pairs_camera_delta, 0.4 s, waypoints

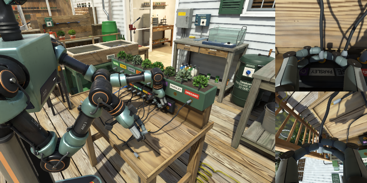R 21 161 605, 57 67 47, -18 -45 87, 5, tips 0 -13 130, 12 8 130, -12 10 131. L 145 97 1052, 15 83 55, -61 -36 70, 5, tips 0 13 130, 12 -8 131, -12 -10 132. Base. Camera 629, -3 -88 -47

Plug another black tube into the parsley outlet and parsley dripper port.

R: position x=+3 y=+0 z=+2 rotation rx=-0.1 ry=-0.1 rz=+0.1 grip=-5 thumb thumb_x=+0 thumb_y=+24 thumb_z=-19 index index_x=+0 index_y=-18 index_z=-13 middle middle_x=+0 middle_y=-22 middle_z=-15 | L: position x=+2 y=-1 z=+1 rotation rx=+0.2 ry=+0.7 rz=+0.1 grip=-5 thumb thumb_x=+0 thumb_y=-25 thumb_z=-20 index index_x=+0 index_y=+20 index_z=-14 middle middle_x=+0 middle_y=+23 middle_z=-16 | base forward=+0 left=+0 turn_left=+0.0
